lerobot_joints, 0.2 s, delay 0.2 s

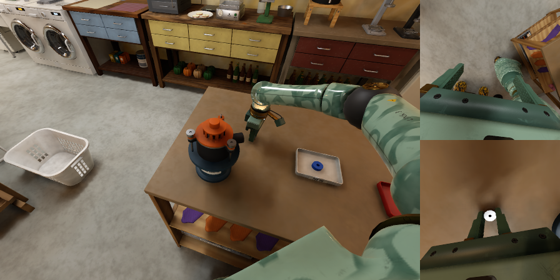R joints 76 47 -95 64 109 -79 3, 530 -398 17, 0 0 -100, -60 80 0, 24. L joints 131 71 -107 104 154 -132 81, 404 402 358, 0 0 -100, 0 -100 0, 110. Torso joints 388. Base. Head -23 48. Camera 122 -30 573, 61 -26 -74, -39 -92 0
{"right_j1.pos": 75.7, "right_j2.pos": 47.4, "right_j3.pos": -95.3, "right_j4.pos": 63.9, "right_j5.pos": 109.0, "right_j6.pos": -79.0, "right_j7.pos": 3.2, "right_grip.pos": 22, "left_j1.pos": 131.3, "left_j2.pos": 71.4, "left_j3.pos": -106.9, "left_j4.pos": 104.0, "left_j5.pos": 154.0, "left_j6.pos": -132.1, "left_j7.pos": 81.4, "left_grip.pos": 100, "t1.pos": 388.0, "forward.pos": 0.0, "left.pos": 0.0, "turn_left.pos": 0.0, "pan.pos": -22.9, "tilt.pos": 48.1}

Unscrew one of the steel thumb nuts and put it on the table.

{"right_j1.pos": 75.5, "right_j2.pos": 47.3, "right_j3.pos": -95.3, "right_j4.pos": 63.7, "right_j5.pos": 108.9, "right_j6.pos": -78.9, "right_j7.pos": 3.0, "right_grip.pos": 36, "left_j1.pos": 131.3, "left_j2.pos": 71.4, "left_j3.pos": -106.9, "left_j4.pos": 104.0, "left_j5.pos": 154.1, "left_j6.pos": -132.2, "left_j7.pos": 81.4, "left_grip.pos": 100, "t1.pos": 387.9, "forward.pos": 0.0, "left.pos": 0.0, "turn_left.pos": 0.0, "pan.pos": -22.9, "tilt.pos": 48.1}
